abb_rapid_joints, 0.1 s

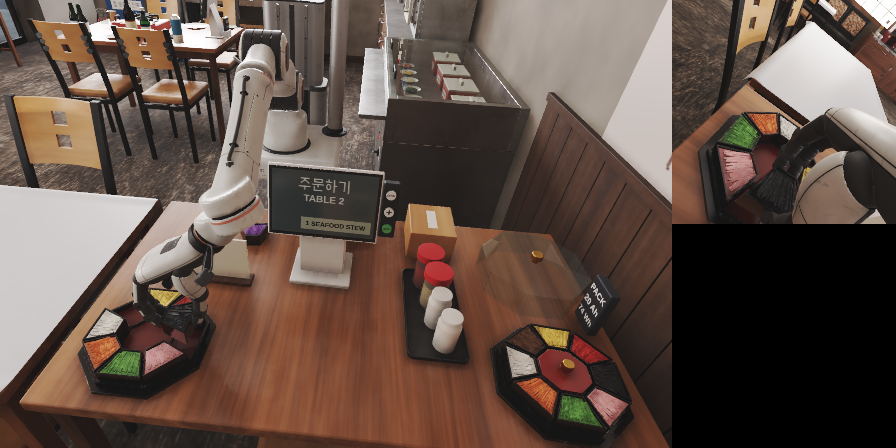R joints -4 54 60 -64 87 83, 781 -81 94, 1 1 -100, -1 -100 -1, 51, tips 22 30 177, 34 101 178, 9 102 178, -14 61 79, -31 60 72. Torso joints 460. Base. Camera 1275 241 719, -80 -4 -60, -8 100 5
MoveAbsJ [-4.1,53.6,60.3,-63.6,87.0,83.1], vmax, fine, tool0;
g_MoveTo 50.6;
Set_thumb [21.5,29.8,176.5];
Set_index [33.9,101.4,178.0];
Set_middle [9.0,101.9,177.9];
Set_ring [-14.4,60.5,79.4];
Set_little [-31.3,59.6,72.0];
Set_torso [459.7];
Set_base [0.0,0.0,0.0];

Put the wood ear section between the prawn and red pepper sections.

MoveAbsJ [-4.0,53.7,60.2,-63.5,86.9,82.9], vmax, fine, tool0;
g_MoveTo 36.2;
Set_thumb [22.8,48.6,172.7];
Set_index [32.8,91.0,176.0];
Set_middle [8.7,92.2,175.0];
Set_ring [-14.8,60.9,79.2];
Set_little [-30.6,59.5,71.8];
